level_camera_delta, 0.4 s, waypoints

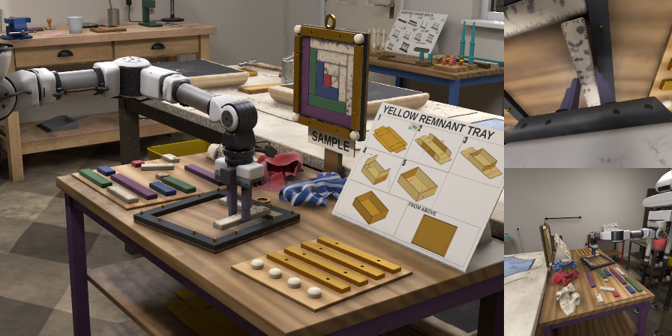R -26 591 1668, 0 100 0, 72 0 -69, 31. Base. Camera 642, 0 28 96, 100 0 0

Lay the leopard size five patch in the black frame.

R502511500500500500469 B500500500
